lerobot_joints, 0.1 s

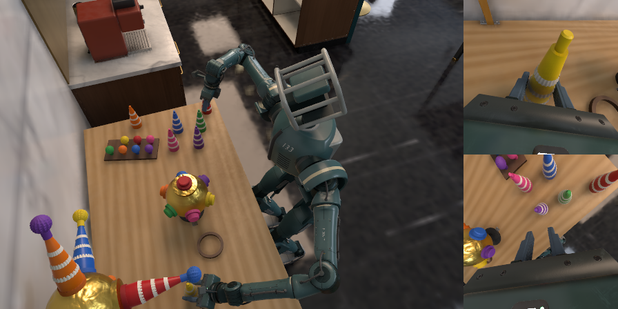R joints 117 86 -86 130 -79 102 -99, 335 -342 271, 25 0 -97, -56 -82 -14, 29. L joints 80 67 -103 84 133 -14 -50, 606 357 74, 73 -42 -54, -49 -87 0, 46. Torso joints 336. Base. Camera 530 688 1334, -17 -56 -81, -95 30 -1
{"right_j1.pos": 117.4, "right_j2.pos": 85.6, "right_j3.pos": -86.0, "right_j4.pos": 130.0, "right_j5.pos": -78.5, "right_j6.pos": 102.2, "right_j7.pos": -98.9, "right_grip.pos": 27, "left_j1.pos": 79.7, "left_j2.pos": 67.5, "left_j3.pos": -102.8, "left_j4.pos": 84.2, "left_j5.pos": 132.8, "left_j6.pos": -14.4, "left_j7.pos": -50.2, "left_grip.pos": 42, "t1.pos": 335.6, "forward.pos": 0.0, "left.pos": 0.0, "turn_left.pos": 0.0}

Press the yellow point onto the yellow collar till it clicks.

{"right_j1.pos": 117.5, "right_j2.pos": 85.6, "right_j3.pos": -86.0, "right_j4.pos": 130.0, "right_j5.pos": -78.5, "right_j6.pos": 102.3, "right_j7.pos": -98.9, "right_grip.pos": 27, "left_j1.pos": 83.3, "left_j2.pos": 70.1, "left_j3.pos": -103.6, "left_j4.pos": 89.6, "left_j5.pos": 128.7, "left_j6.pos": -16.2, "left_j7.pos": -49.9, "left_grip.pos": 39, "t1.pos": 335.5, "forward.pos": -0.2, "left.pos": 0.0, "turn_left.pos": 0.0}
